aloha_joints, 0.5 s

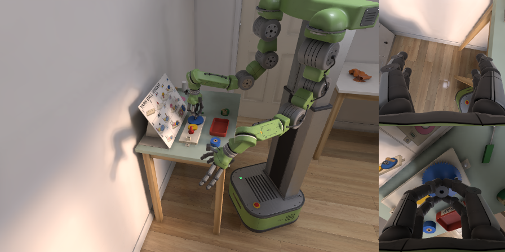R joints 4 -10 43 75 52 -138 -160, 471 -228 75, -1 0 -100, -88 -47 1, 0, tips 19 -6 146, 18 8 146, -18 7 146, -18 -7 146. L joints 22 -19 58 65 51 -90 74, 578 288 124, 56 -21 -80, -34 -94 0, 126, tips 18 74 147, 18 -74 147, -18 -74 147, -18 74 147. Torso joints 753. Base. Camera 811 953 902, -20 -78 -60, -96 27 -3
[0.381, -0.336, 1.007, 1.134, 0.891, -1.575, 1.300, 1.00, 0.018, 0.074, 0.147, 0.018, -0.074, 0.147, -0.018, -0.074, 0.147, -0.018, 0.074, 0.147, 0.075, -0.180, 0.742, 1.314, 0.909, -2.404, -2.796, 0.00, 0.019, -0.006, 0.146, 0.018, 0.008, 0.146, -0.018, 0.007, 0.146, -0.018, -0.007, 0.146, 0.753, 0.000, 0.000, 0.000]

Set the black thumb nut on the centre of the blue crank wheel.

[0.380, -0.335, 1.007, 1.133, 0.890, -1.575, 1.300, 1.00, 0.018, 0.074, 0.147, 0.018, -0.074, 0.147, -0.018, -0.073, 0.147, -0.018, 0.074, 0.147, 0.078, -0.187, 0.741, 1.278, 0.857, -2.325, -2.565, 0.05, 0.018, -0.012, 0.147, 0.018, 0.011, 0.147, -0.018, 0.010, 0.146, -0.018, -0.010, 0.146, 0.753, 0.000, 0.000, 0.000]
